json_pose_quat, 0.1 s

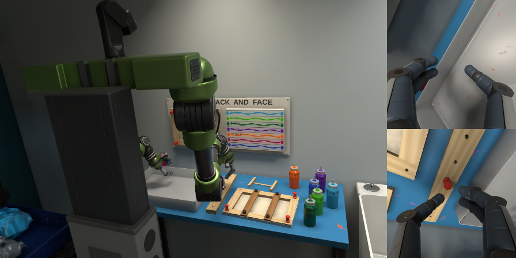R 601 -111 87, 7 20 -98, -50 85 14, 24, tips 0 -21 145, 12 20 147, -12 20 146. L 641 222 87, 72 -26 -64, -68 -44 -59, 46, tips 0 32 145, 12 -31 147, -12 -31 147. Base. Camera -713 -571 805, 87 40 -30, 39 -92 -10
{"right": {"position": [0.601, -0.111, 0.087], "rotation": [0.057, -0.257, 0.961, 0.088], "gripper": 0.024, "thumb": [0.000, -0.021, 0.145], "index": [0.012, 0.020, 0.147], "middle": [-0.012, 0.020, 0.146]}, "left": {"position": [0.641, 0.222, 0.087], "rotation": [0.108, -0.743, 0.520, -0.408], "gripper": 0.046, "thumb": [0.000, 0.032, 0.145], "index": [0.012, -0.031, 0.147], "middle": [-0.012, -0.031, 0.147]}, "base": [0.000, 0.000, 0.000]}

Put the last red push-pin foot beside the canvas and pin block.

{"right": {"position": [0.603, -0.110, 0.085], "rotation": [0.061, -0.257, 0.960, 0.089], "thumb": [0.000, -0.022, 0.146]}, "left": {"index": [0.012, -0.031, 0.146], "middle": [-0.012, -0.031, 0.146]}}
